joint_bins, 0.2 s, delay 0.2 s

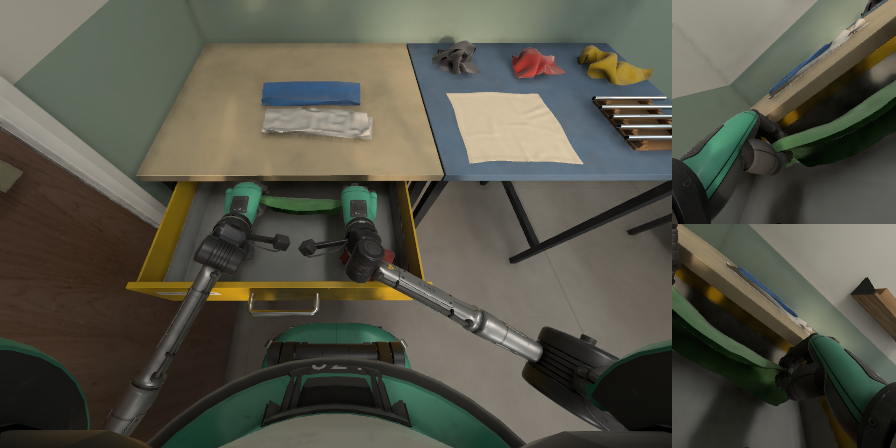R joints 21 28 -58 116 -42 -66 73, 479 -31 718, 52 1 -85, 85 0 52, 0, tips 16 42 123, 21 57 125, 4 58 125, -12 53 122, -27 55 109. L joints -11 20 -12 124 -23 -35 39, 487 186 719, 52 -1 -85, -85 0 -52, 0, tips 15 -43 123, 21 -57 126, 4 -56 125, -12 -52 122, -28 -54 110. Torso joints 177. Base. Head 0 50. Camera 163 0 1201, 47 0 -88, 0 -100 0

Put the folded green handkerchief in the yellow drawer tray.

128 128 128 128 127 128 129 0 128 128 128 128 128 128 128 128 128 128 128 128 128 128 128 128 128 128 128 128 128 128 0 128 128 128 128 128 128 128 128 128 128 129 128 128 128 128 128 128 128 128 128 128
